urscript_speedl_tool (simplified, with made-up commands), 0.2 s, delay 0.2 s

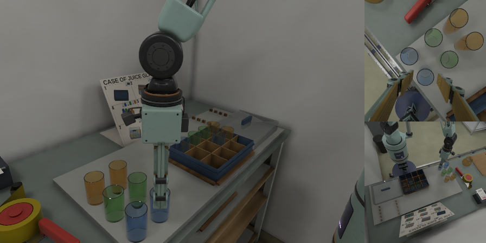R -35 408 489, 0 100 0, -9 0 100, 76. Camera 1363, 2 40 91, 100 -5 0

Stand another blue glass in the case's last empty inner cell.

speedl(in_tool([0.000, 0.001, 0.010, 0.00, 0.00, 0.00]), a=5)
rq_move(144)
